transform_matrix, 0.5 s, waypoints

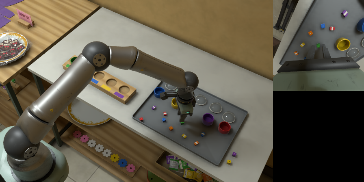R 550 -356 59, 0 0 -100, 75 66 0, 25. Base. Camera -219 -618 1181, 54 34 -77, 54 -84 1
matrix: -0.665 0.747 -0.005 0.550 0.747 0.665 0.004 -0.356 0.006 -0.001 -1.000 0.059; gripper: 0.025
base: 0.000 0.000 0.000

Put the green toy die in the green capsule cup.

matrix: -0.686 0.728 -0.002 0.550 0.728 0.686 0.000 -0.359 0.001 -0.002 -1.000 0.026
